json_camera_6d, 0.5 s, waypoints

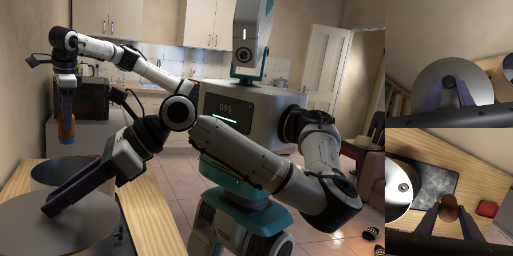R -400 -20 916, -17 88 44, -46 -47 76, 48. L -233 126 490, -81 58 0, -19 -27 94, 31. Base. Camera 585, 10 -96 -25
{"right": {"position": [-0.400, -0.020, 0.916], "rotation": [-0.874, 0.074, -0.480, -0.456, -0.468, 0.757], "gripper": 0.048}, "left": {"position": [-0.233, 0.126, 0.490], "rotation": [-0.548, -0.768, -0.330, -0.193, -0.268, 0.944], "gripper": 0.031}, "base": [0.000, 0.000, 0.000]}

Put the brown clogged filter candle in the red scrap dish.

{"right": {"position": [-0.431, -0.004, 1.060], "rotation": [-0.970, -0.241, -0.038, 0.113, -0.581, 0.806], "gripper": 0.038}, "left": {"position": [-0.232, 0.125, 0.490], "rotation": [-0.548, -0.769, -0.330, -0.194, -0.267, 0.944], "gripper": 0.000}, "base": [0.000, 0.000, 0.000]}
